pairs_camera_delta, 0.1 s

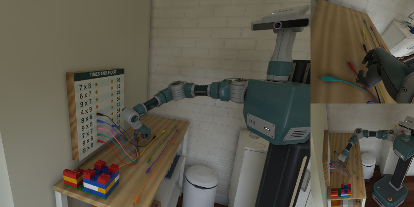R -87 216 1071, -19 88 44, 81 -11 57, 10, tips 17 29 106, 18 65 108, 6 43 74, -10 40 66, -22 39 59. Base. Camera 511, 5 -96 -26

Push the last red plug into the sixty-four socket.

position x=-4 y=+1 z=+6 rotation rx=+0.0 ry=+0.0 rz=+0.1 grip=+1 thumb thumb_x=+0 thumb_y=-1 thumb_z=+0 index index_x=+0 index_y=+1 index_z=+0 middle middle_x=+0 middle_y=+0 middle_z=+0 ring ring_x=+0 ring_y=+0 ring_z=+0 little little_x=+0 little_y=+0 little_z=+0 | base forward=+0 left=+0 turn_left=+0.0
